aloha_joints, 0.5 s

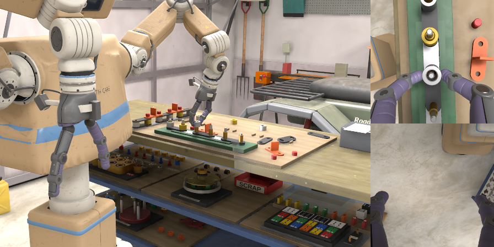R joints -14 142 26 124 -58 40 65, 309 -355 188, 0 0 -100, 0 100 0, 126, tips 0 -74 146, 0 74 147. L joints -10 128 -13 124 -67 24 18, 164 522 77, -33 9 -94, 26 97 0, 22, tips 0 19 146, 0 -20 146. Torso joints 466. Base. Camera 787 -984 469, -39 89 -24, 91 41 1
[-0.182, 2.235, -0.227, 2.160, -1.167, 0.421, 0.314, 0.18, 0.000, 0.019, 0.146, 0.000, -0.020, 0.146, -0.239, 2.472, 0.449, 2.160, -1.017, 0.693, 1.133, 1.00, 0.000, -0.074, 0.146, 0.000, 0.074, 0.147, 0.466, 0.000, 0.000, 0.000]

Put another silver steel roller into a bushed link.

[-0.248, 2.195, -0.213, 2.154, -1.142, 0.359, 0.335, 0.06, 0.000, 0.011, 0.143, 0.000, -0.007, 0.142, -0.239, 2.472, 0.449, 2.161, -1.017, 0.693, 1.133, 1.00, 0.000, -0.074, 0.146, 0.000, 0.074, 0.147, 0.466, 0.000, 0.000, 0.000]
